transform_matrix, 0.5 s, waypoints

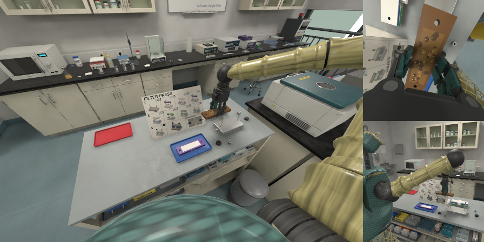R 658 -381 202, -1 0 -100, -98 -19 1, 56. Base. Head -14 44. Camera 130 -21 687, 70 -17 -70, -24 -97 0
matrix: 0.185 -0.983 -0.006 0.658 -0.983 -0.185 -0.003 -0.381 0.002 0.006 -1.000 0.202; gripper: 0.056
base: 0.000 0.000 0.000
head: -0.241 0.768

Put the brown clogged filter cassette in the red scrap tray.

matrix: 0.176 -0.984 -0.004 0.647 -0.984 -0.176 0.005 -0.183 -0.005 0.003 -1.000 0.196; gripper: 0.046
